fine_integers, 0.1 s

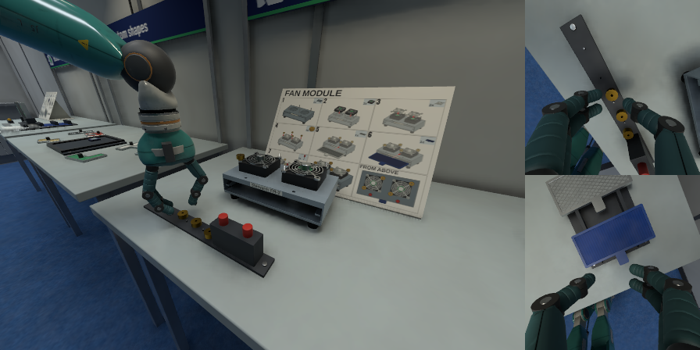R 367 -337 194, 25 -9 -96, -36 -93 -1, 47, tips 0 -33 145, 12 31 146, -12 31 146. L 355 353 48, 1 0 -100, 87 -48 0, 28, tips 0 23 145, 12 -22 146, -12 -22 147. Base. Head 32 25. Camera 186 49 251, 77 48 -42, 53 -85 0
36704,-33726,19375,30228,-5684,4076,4736,0,-3306,14514,1152,3146,14640,-1151,3135,14637,35527,35341,4803,-27066,-15948,-118,2795,0,2292,14537,1152,-2214,14645,-1152,-2211,14666,0,0,0,5554,4361

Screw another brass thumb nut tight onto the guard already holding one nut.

36723,-33718,19368,30229,-5683,4073,4800,0,-3338,14519,1151,3183,14646,-1151,3172,14643,35524,35344,3508,-26760,-16392,-121,2812,0,2327,14539,1151,-2203,14651,-1152,-2226,14656,-2,5,0,5541,4362
